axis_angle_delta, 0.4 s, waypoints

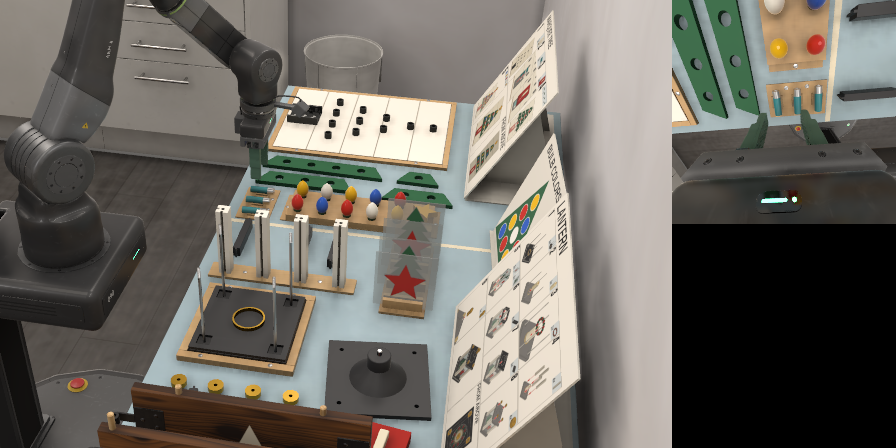R 362 280 77, -1 -1 -100, 0 -100 1, 47. Base. Camera 764 -1254 1041, -13 81 -57, 98 17 2

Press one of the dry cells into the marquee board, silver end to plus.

position: 0.0 0.5 -0.8; rotation: 0.83 -0.56 0.00 0.6; gripper: 2.5
base: 0.0 0.0 0.0
